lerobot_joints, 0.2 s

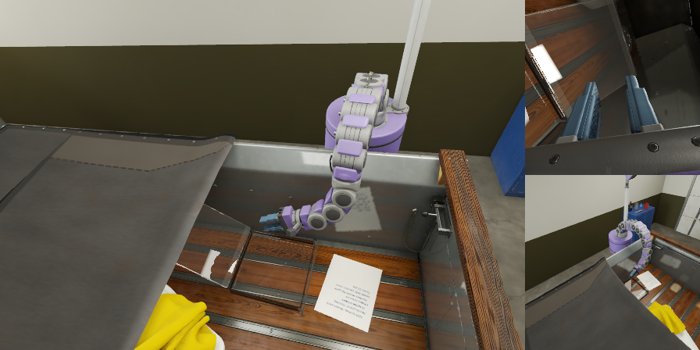R joints 11 25 3 22 83 -23 83, 520 -397 339, -3 -94 -34, -22 -32 92, 31. Torso joints 280. Base. Camera 1202 -204 1309, -69 -18 -71, -14 98 -11
{"j1.pos": 11.1, "j2.pos": 24.5, "j3.pos": 2.5, "j4.pos": 22.2, "j5.pos": 82.6, "j6.pos": -22.8, "j7.pos": 83.4, "grip.pos": 33, "t1.pos": 280.5, "forward.pos": 0.0, "left.pos": 0.0, "turn_left.pos": 0.0}

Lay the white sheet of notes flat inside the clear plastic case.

{"j1.pos": 4.9, "j2.pos": 24.9, "j3.pos": 4.5, "j4.pos": 21.6, "j5.pos": 88.7, "j6.pos": -21.8, "j7.pos": 85.7, "grip.pos": 33, "t1.pos": 280.5, "forward.pos": 0.1, "left.pos": 0.1, "turn_left.pos": 0.0}
